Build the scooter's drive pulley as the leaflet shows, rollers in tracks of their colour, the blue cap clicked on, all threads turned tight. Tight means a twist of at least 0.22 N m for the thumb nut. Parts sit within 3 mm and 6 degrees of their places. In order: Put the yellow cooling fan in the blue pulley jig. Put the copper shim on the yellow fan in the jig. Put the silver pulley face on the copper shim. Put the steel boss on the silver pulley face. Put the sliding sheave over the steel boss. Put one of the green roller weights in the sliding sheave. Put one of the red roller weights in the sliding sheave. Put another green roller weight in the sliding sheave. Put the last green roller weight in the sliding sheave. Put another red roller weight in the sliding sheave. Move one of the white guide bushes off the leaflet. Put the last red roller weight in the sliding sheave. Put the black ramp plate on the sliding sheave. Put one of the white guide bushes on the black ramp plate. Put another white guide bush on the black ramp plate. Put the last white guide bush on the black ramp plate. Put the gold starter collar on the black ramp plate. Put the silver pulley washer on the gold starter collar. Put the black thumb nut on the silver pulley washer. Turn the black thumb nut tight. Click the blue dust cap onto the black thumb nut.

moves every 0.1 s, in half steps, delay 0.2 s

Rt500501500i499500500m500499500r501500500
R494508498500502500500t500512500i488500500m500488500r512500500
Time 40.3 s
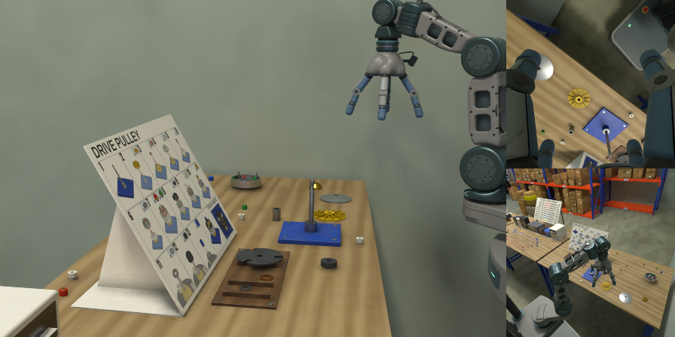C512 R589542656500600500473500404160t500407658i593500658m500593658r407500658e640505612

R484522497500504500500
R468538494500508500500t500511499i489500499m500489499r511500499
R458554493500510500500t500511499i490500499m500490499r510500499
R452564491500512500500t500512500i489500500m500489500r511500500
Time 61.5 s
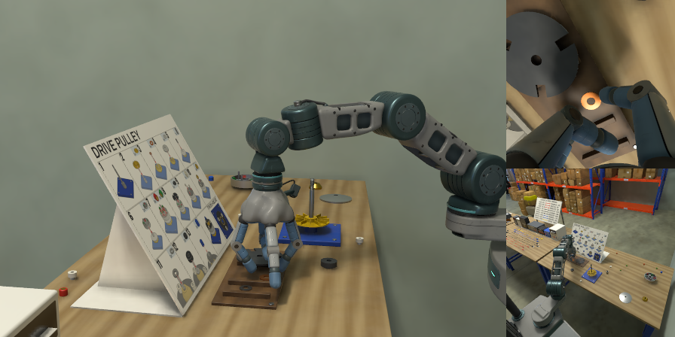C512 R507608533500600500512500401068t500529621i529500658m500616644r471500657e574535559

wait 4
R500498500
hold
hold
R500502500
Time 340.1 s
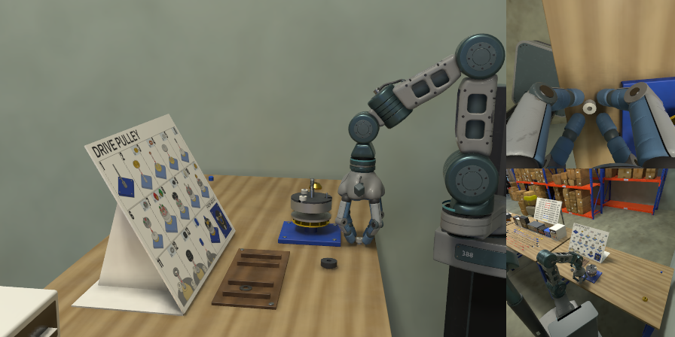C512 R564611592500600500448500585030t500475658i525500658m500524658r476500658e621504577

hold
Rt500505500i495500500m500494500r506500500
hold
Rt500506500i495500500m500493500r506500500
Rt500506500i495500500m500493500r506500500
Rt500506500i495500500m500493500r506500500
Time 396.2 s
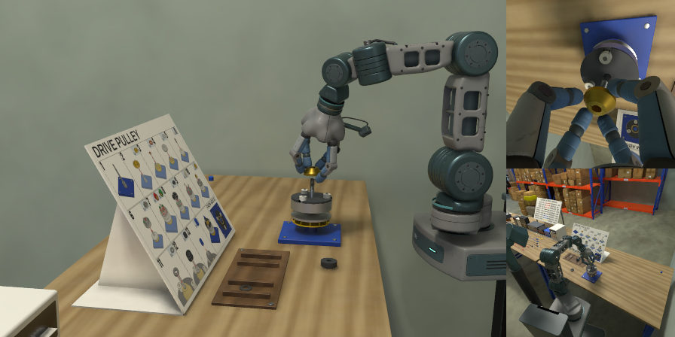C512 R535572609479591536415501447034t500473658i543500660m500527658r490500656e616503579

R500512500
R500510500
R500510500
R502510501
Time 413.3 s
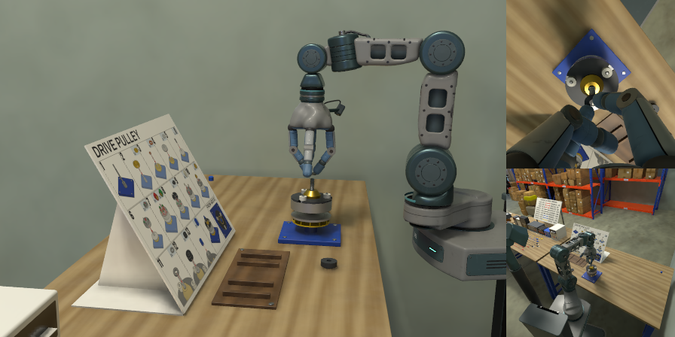C512 R535572607500600500486500401069t500529621i517500659m500616644r494500658e605502589

R500504500
R501508503
R503510503
R503510503
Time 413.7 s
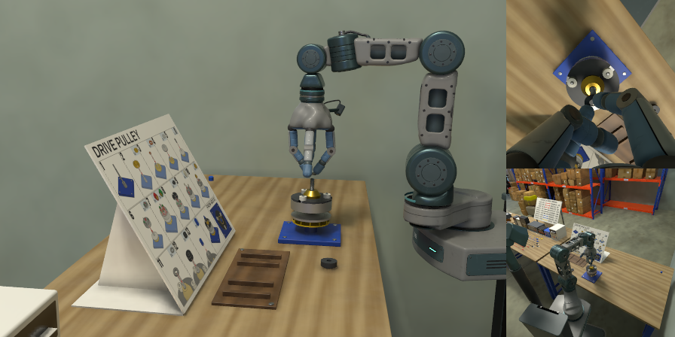C512 R535572607500600500486500401069t500529621i517500659m500616644r494500658e605502589

R501510503
R500512500
hold
R500504500
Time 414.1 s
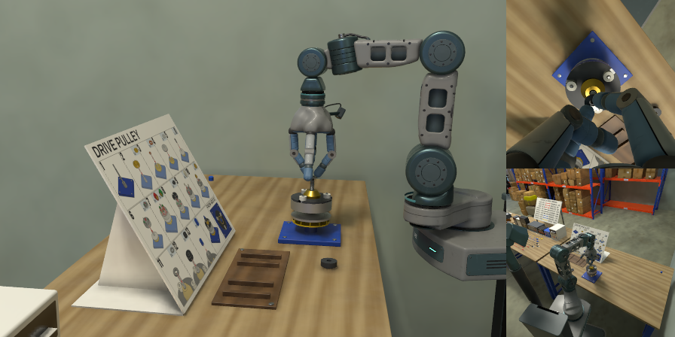C512 R535575607500600500486500401069t500529621i517500659m500616644r494500658e605502589

hold
hold
Ri505500500r496500500
Ri506500500r494500501
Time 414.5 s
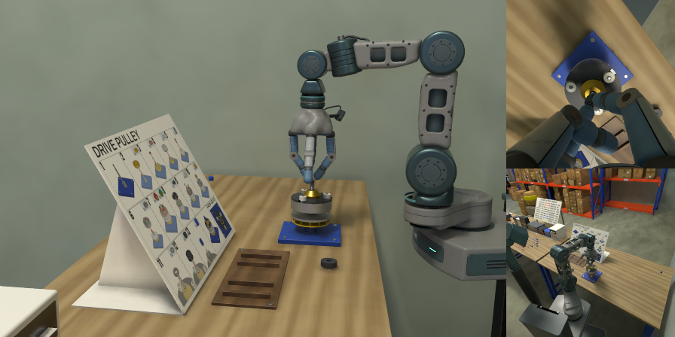C512 R535575607500600500486500401069t500529621i517500659m500616644r494500658e605502589

Rr494500501
Ri505500500r494500501
Ri502500499r494500500
Rr494500500
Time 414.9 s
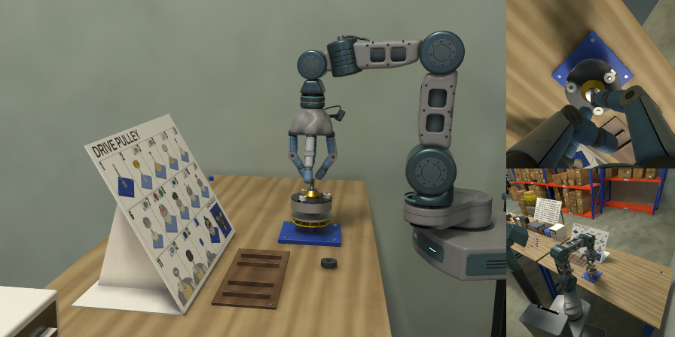C512 R535575607500600500486500401069t500529621i522500659m500616644r488500659e605502589

Rr494500500
Rr494500500
Rr494500500
Rr494500500
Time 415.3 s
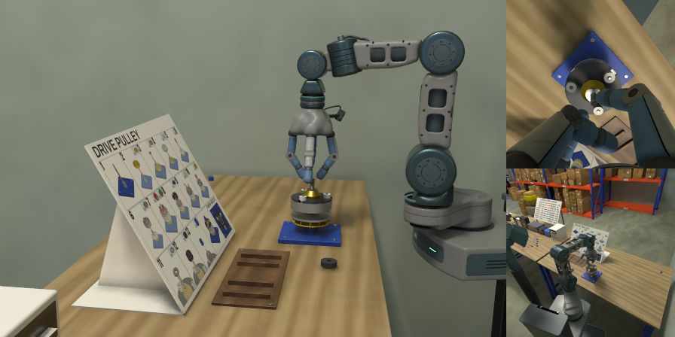C512 R535575607500600500486500401069t500529621i524500658m500616644r482500659e605502589

Rr496500499
Rr499500499
Rr500500499
R500496500
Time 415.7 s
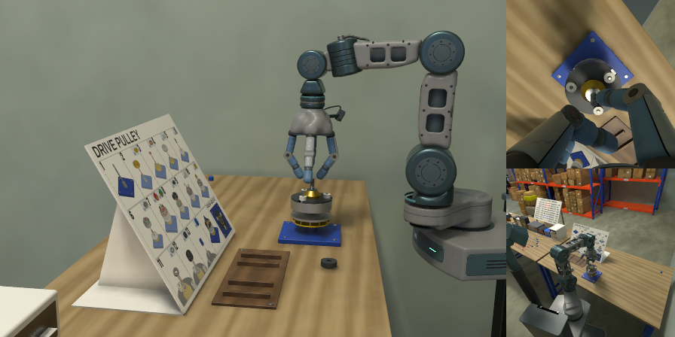C512 R535575607500600500486500401069t500529621i524500658m500616644r476500659e605502589

R500490500
R500482500
R500474500
R500476500
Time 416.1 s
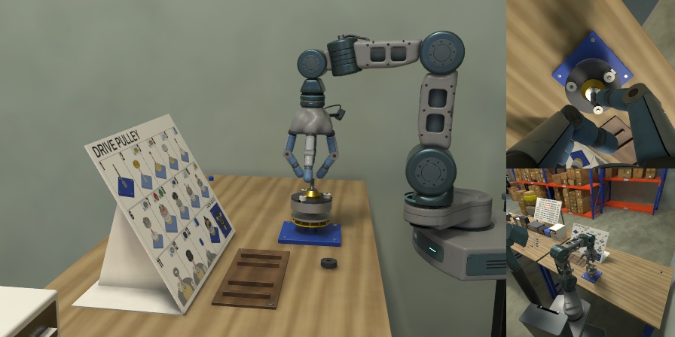C512 R535574607500600500486500401069t500529621i524500658m500616644r476500658e605502589

R500488500
hold
hold
hold
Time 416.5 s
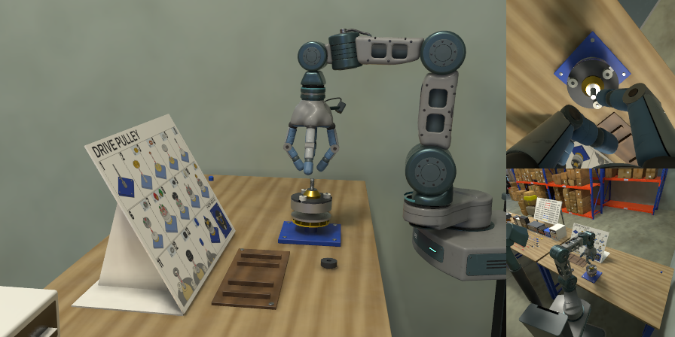C512 R535570607500600500486500401069t500529621i524500658m500616644r476500658e605502589

Rt500471525i517500500m500431516r483500500
Rt500436536i524500500m500442515r474500500
Rt500417530i532500500m500464507r466500500
Rt500424512i538500499m500505497r461500499
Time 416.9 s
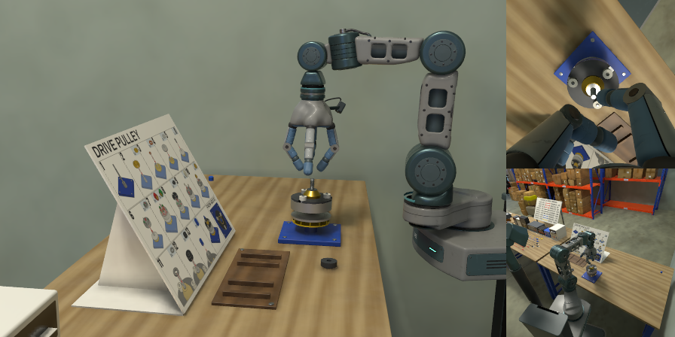C512 R535570607500600500486500401053t500513637i532500658m500586658r468500658e605502589

Rt500445502i543500499m500525498r460500499
Rt500465500i536500499m500525499r466500499
Rm500517499
Rt500493499i510500499m500508499r489500499
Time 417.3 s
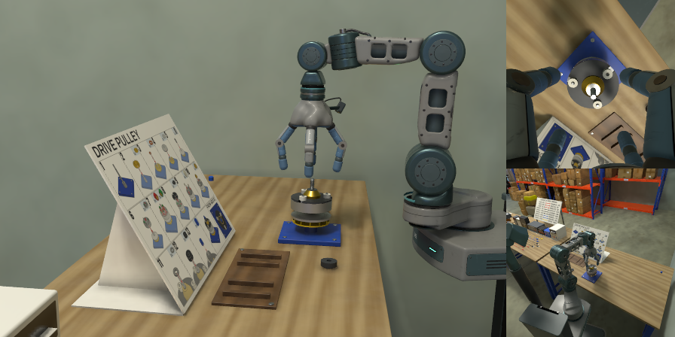C512 R535570607500600500486500401140t500421659i577500659m500581659r422500659e605502589

Rt500495498
R500494500500498500500t500509499i489500500m500489500r512500500
R501486498500494500500t500511500r512500500
R502478488500488500500t500511500i490500500m500489500r511500500
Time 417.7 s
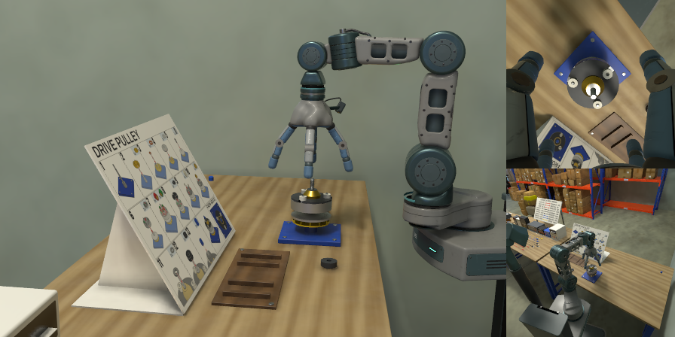C512 R535570607500600500486500401160t500408658i593500658m500593658r407500658e605502589

R503476476498482499500t500511499i491500499m500490499r510500499e505500491
R502480465498478499500t500511499i490500499m500490499r511500499
R504490459500478500500t500511500i490500500m500489500r511500500
R505498456500476500500t500513500i489500500m500488500r512500500
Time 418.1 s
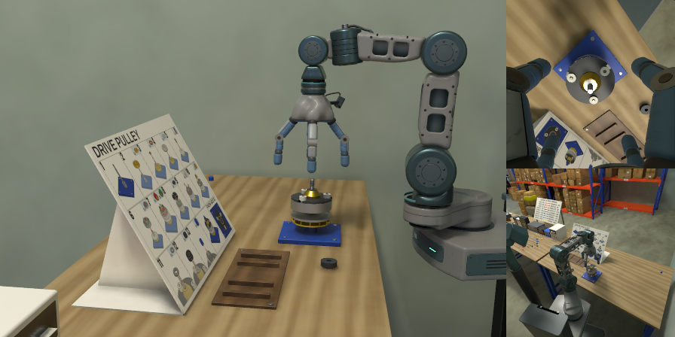C512 R536566604500600500496500400133t500425658i578500658m500577658r423500658e606502588

R506502454500478500500t500513500i488500500m500488500r512500500
R506506454500478500500t500512500i489500500m500489500r512500500
R505508456500478500500t500512500i489500500m500488500r512500500
R505510458500478500500t500512500i488500500m500488500r512500500
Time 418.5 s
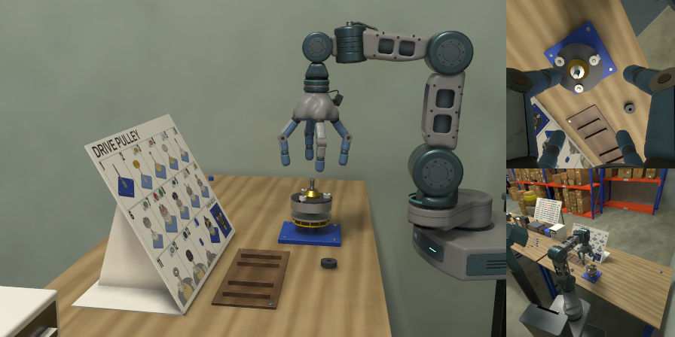C512 R537565594500600500512500401103t500441657i564500658m500563658r437500658e609502586

R505514458500478500500t500512500i488500500m500488500r512500500
R505516458500476500500t500512500i488500500m500488500r512500500
R507516458498478499500t500512500i488500500m500488500r512500500
R506518460498478499500t500505500i487500500m500487500r512500500
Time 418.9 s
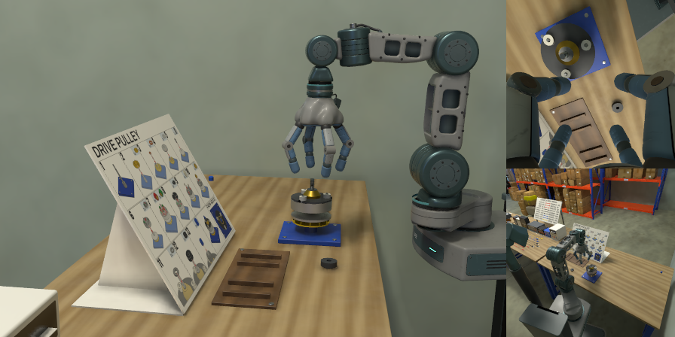C512 R538568585500600500528500404074t500456657i551500658m500550658r451500658e610502585

R506520460500478500500t500504500i488500500m500494500r506500500
R504520459500478500500i494500500m500494500r506500500
R504522461499478502500i497500499m500497499r503500499
R505524464500478500500t500506498i492500497m500490497r510500497
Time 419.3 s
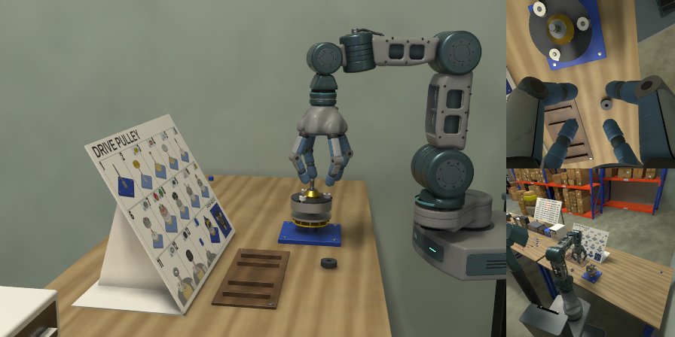C512 R539572577500600500544500410054t500465657i537500658m500538658r463500658e610502584

R505526464500478500500t500501500i498500500m500498500r502500500
R505526464498478499500
R504528466497476501500
R504530468500478500500
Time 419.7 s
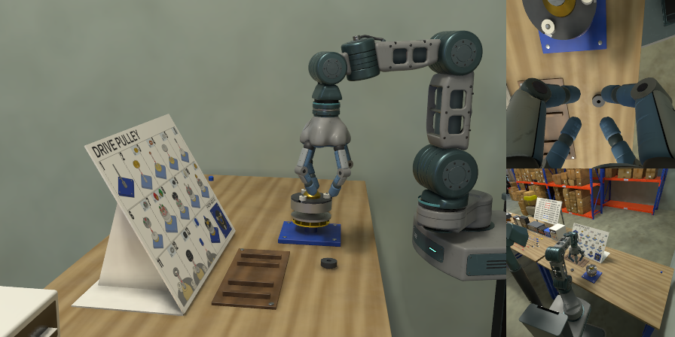C512 R539577569500600500558500418045t500468657i532500657m500532657r468500657e609502583

R504530468500478500500t500499500r499500500e495500484
R503532470500478500500
R505534470499478502500
R504536474499478502500
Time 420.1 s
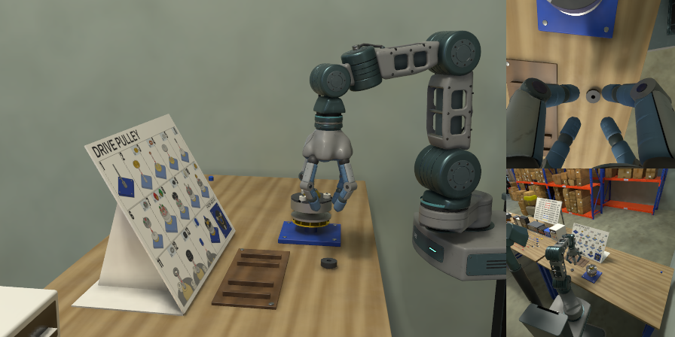C512 R540584562501600500570500429048t500466657i534500658m500533657r467500657e607503580

R503538476500478500500
R502538480500478500500
R502540482498478499500
R502542486498478499500
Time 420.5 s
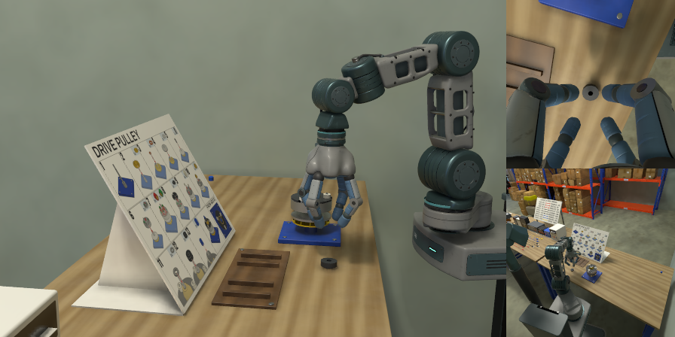C512 R541591556500600500581500441048t500466657i534500658m500533658r466500657e605503578

R503544490500478500500
R500538492499480502500
R501528496499484502500
R500516500
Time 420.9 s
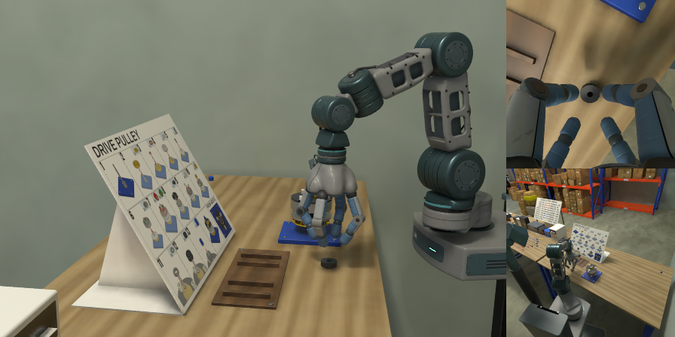C512 R541600553501600500589499455048t500466657i534500658m500533658r466500657e601504577

R499508502500496500500
hold
R500500500
hold
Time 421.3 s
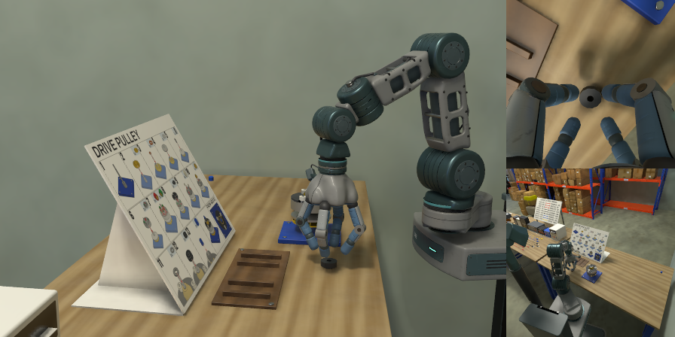C512 R541604553500600500592500461048t500466657i534500658m500533658r466500657e600504577

R500502500
R500520500
R500536500
R500538500
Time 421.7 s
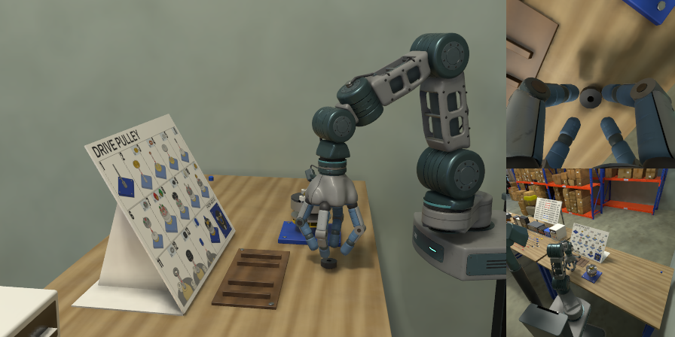C512 R541605553500600500592500461048t500466657i534500658m500533658r466500657e599504576

R499528502
R499514502
hold
hold
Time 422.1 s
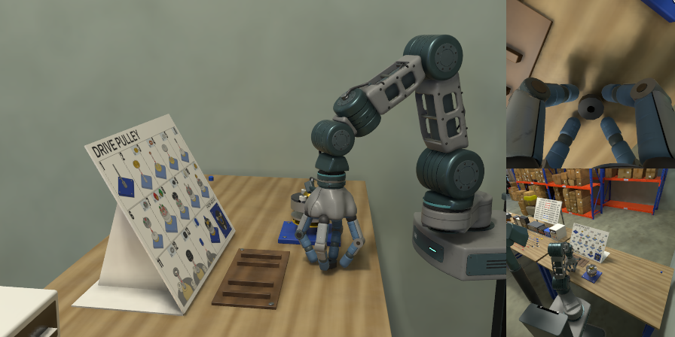C512 R541611553500600500592500461048t500466657i534500658m500533658r466500657e596505575

hold
Rt500505500i494500500m500495500r505500500
hold
Rt500505500i494500500m500495500
Rt500505500i494500500m500495500r505500500
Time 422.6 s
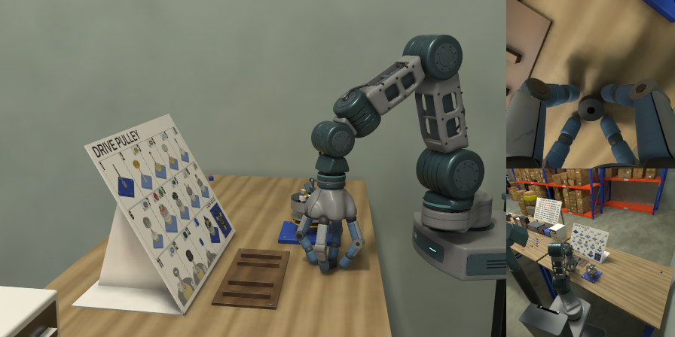C512 R541611553500600500592500461041t500470657i530500658m500530658r469500657e596505575

Rt500505500i494500500m500495500r505500500
Rt500505500i494500500m500495500r505500500
Rt500501500i498500499m500498499r501500500
Rt500506497i489500495m500490495r509500496
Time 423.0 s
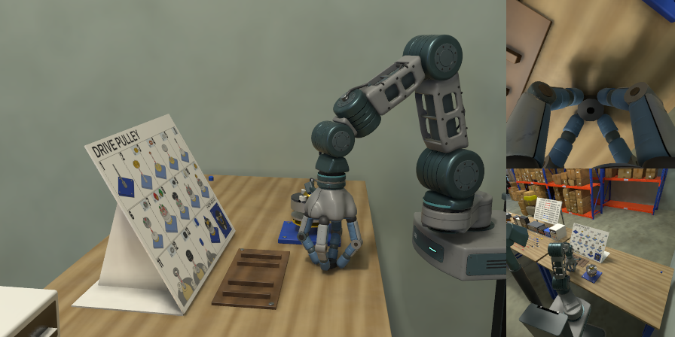C512 R541611553500600500592500461033t500474658i525500659m500526658r473500658e596505575

Rt500511494i481500490m500482491r518500491
Rt500515492i476500487m500477488r523500488
R500496500t500514493i477500488m500478489r522500489
R500488500t500508497i484500493m500485494r515500494
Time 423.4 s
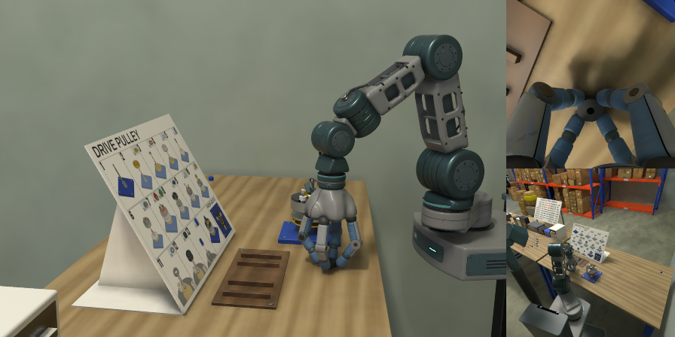C512 R541611553500600500592500461029t500476656i523500657m500525657r475500657e596505575

R500474500
R500460500
R500460500m500485493r515500493
Rt500510495i482500491m500483492r517500492
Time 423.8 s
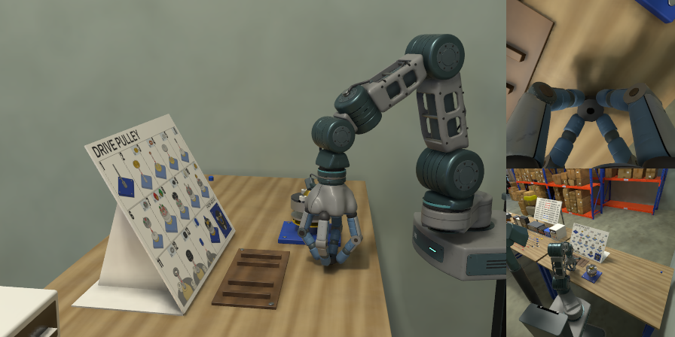C512 R541606553500600500592500461030t500476657i524500657m500525657r475500657e598504576

Rt500512495i480500490m500480491r519500491
Rt500513494i477500488m500478489r521500489
hold
R499496504
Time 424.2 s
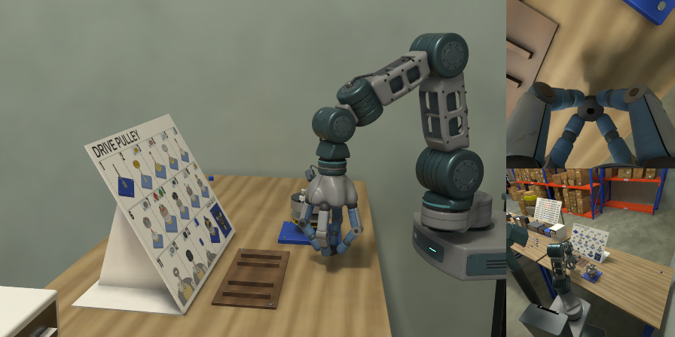C512 R541604553500600500592500461029t500476656i523500657m500524657r475500657e599504577

R498480518
R496460541
R494438567e533494527
R492422586
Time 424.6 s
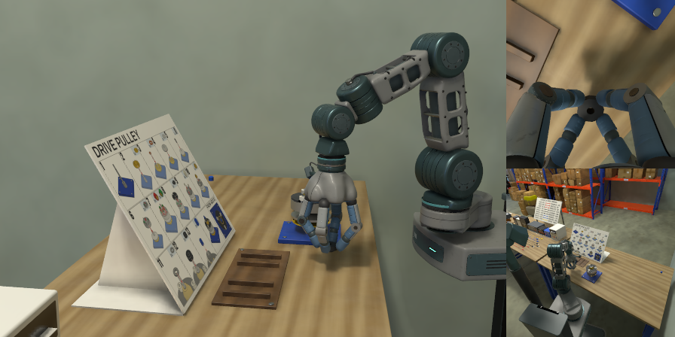C512 R541600557500600500592500461029t500476656i523500657m500524657r475500657e602503579

R492416592
R491416598
R490418600
R491420602
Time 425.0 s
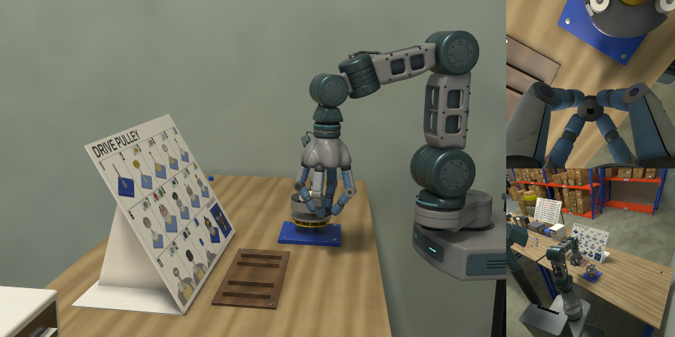C512 R539583575500600500592500461029t500476656i523500657m500524657r475500657e609502586

R490424606501500498500
R491436604e486500517
R493470582
R496504553
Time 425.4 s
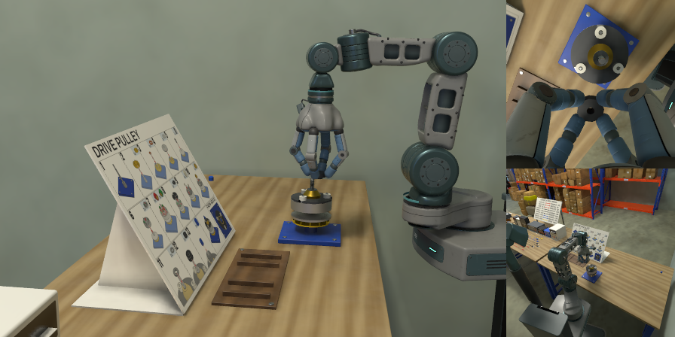C512 R538568597500600500592500461029t500476656i523500657m500524657r476500657e610503591

R496512526
hold
R500500500
hold
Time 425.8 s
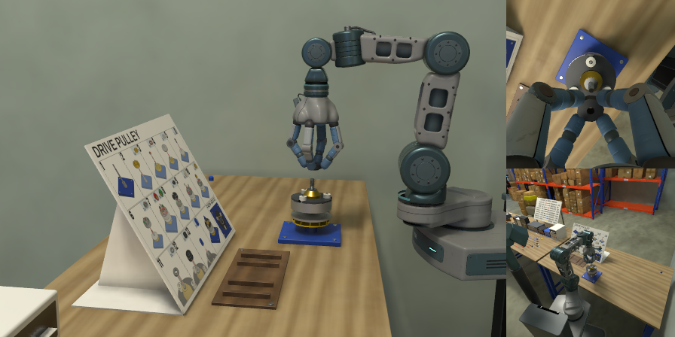C512 R537568604501600500592499461029t500476656i523500657m500524657r476500657e608503592

hold
R499502502
R498504506
R497506510
R497506510
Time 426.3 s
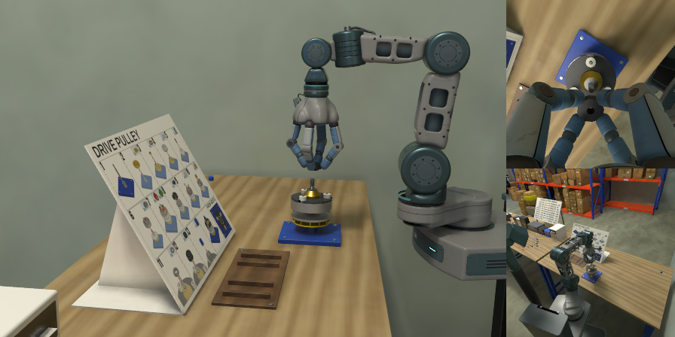C512 R537569604500600500592500461029t500476656i523500657m500524657r476500657e608503592

R497506510
R497506510
R498508506
R499510502
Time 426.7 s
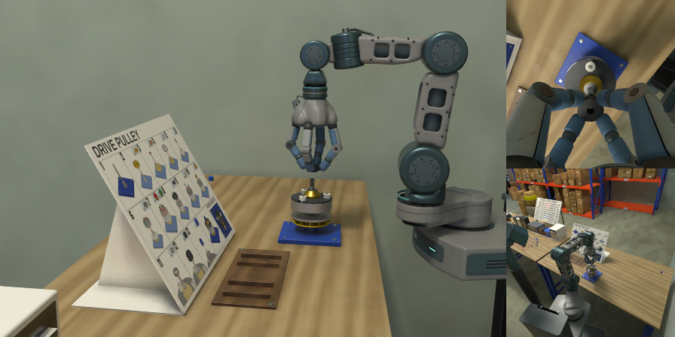C512 R537570606501600500592499461029t500476656i523500657m500524657r476500657e607503592

R500510500
R500510500
R500510500
R500512500
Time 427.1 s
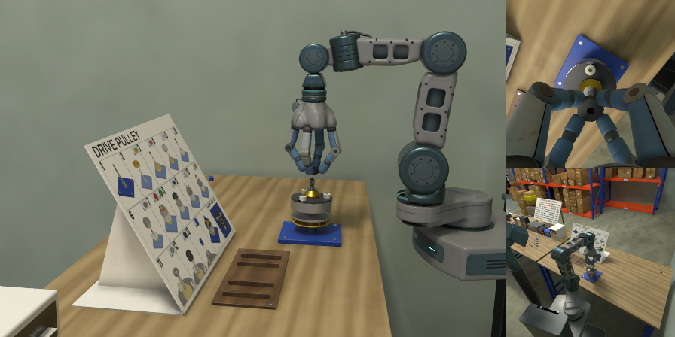C512 R536572607501600500592499461029t500476656i523500657m500524657r476500657e607503593

R500512500
R500512500
R500510500
R500510500
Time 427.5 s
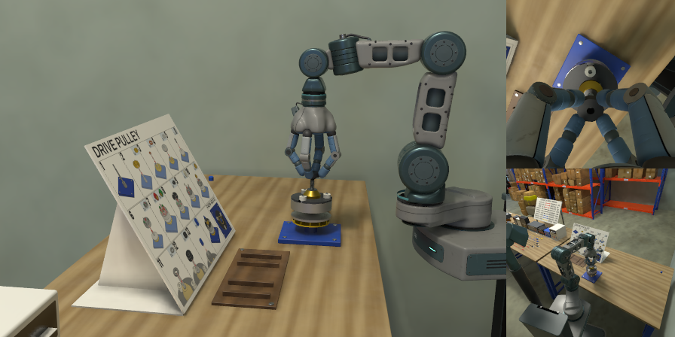C512 R536575607501600500592499461029t500476656i523500657m500524657r476500657e606503593

R500510500
R500512500
R500512500
R500510500
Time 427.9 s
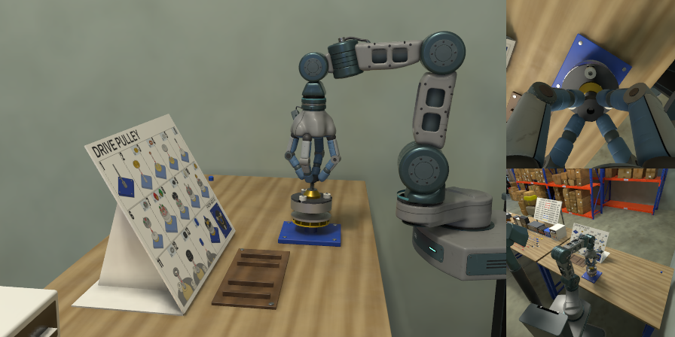C512 R536577607501600500592499461029t500476656i523500657m500524657r476500657e606503593

R500510500
hold
R500502500
hold
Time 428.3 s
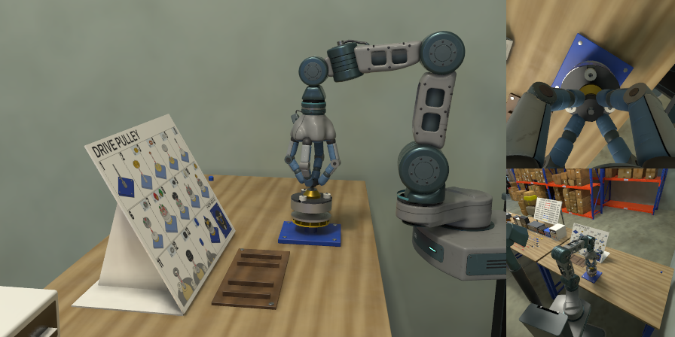C512 R537580607501600500592499461029t500476656i524500657m500524657r476500657e606503593

hold
R500500500500524500500t500511495i479500489m501480489r519500490
R500500500500550500500t500509496i481500491m501482491r517500492
R500500500500580500500t500508497i483500492m501484492r515500493
R500500500500602500500i484500493m501485494r514500494
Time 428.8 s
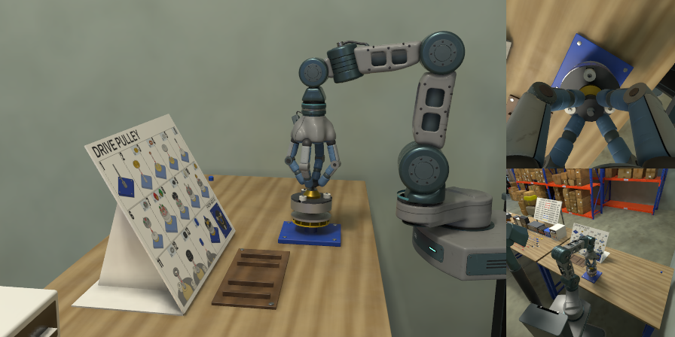C512 R537580607501600500587499451029t500476656i524500657m500524657r476500657e606503592

R500500500502614501500t500507498i485500493m501486494r513500494
R498500499502616501500i486500493m501487494
R498500499500616500500t500506498i486500494r512500495
R498500499500614500500i486500494m501487495
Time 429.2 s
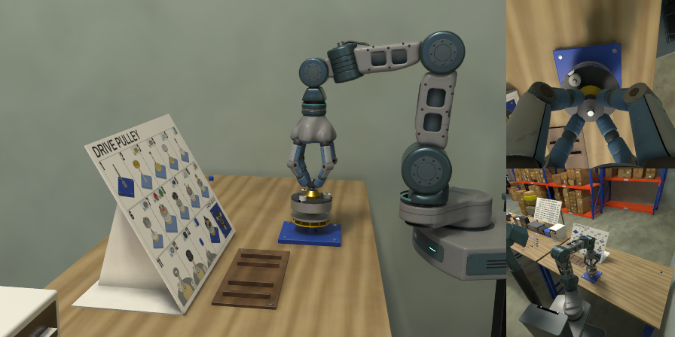C512 R537580607500600500532500405030t500476657i524500657m500525657r475500657e605502590

R498500499500614500500m501488495r511500495e494500486
R498500499500614500500m501488495
R498500499500616500500i487500494m501488495
R498500499501616498500m501488495
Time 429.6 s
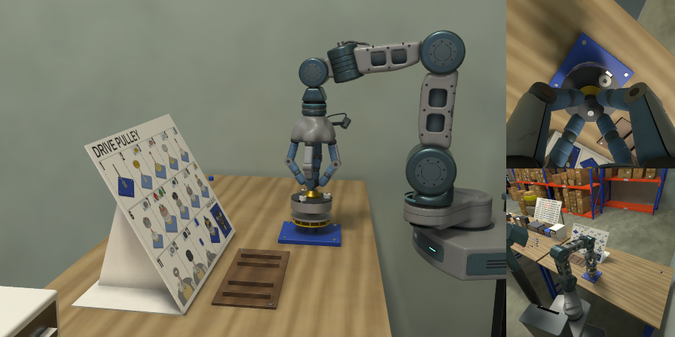C512 R537580607500600500451500413030t500476657i524500657m500525657r475500657e605502588

R498500499503614499500m501488495
R498500499502614501500
R499500502500616500500
R499500502500616500500
